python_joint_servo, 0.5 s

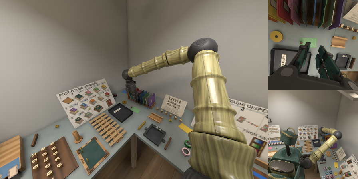R joints 136 41 31 100 -64 -76 -69, 726 -376 153, -13 -21 -97, -95 -24 18, 29. Torso joints 559. Base. Head -29 30. Camera 130 -45 633, 76 -42 -50, -49 -87 0
arm.servo_j([2.373, 0.709, 0.534, 1.752, -1.116, -1.328, -1.203])
arm.gripper.move(0.029)
torso.move(0.559)
base.move(0.000, 0.000, 0.000)
head.move(-0.507, 0.522)

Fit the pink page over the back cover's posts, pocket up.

arm.servo_j([2.219, 0.662, 0.615, 1.296, -1.031, -1.467, -1.600])
torso.move(0.561)
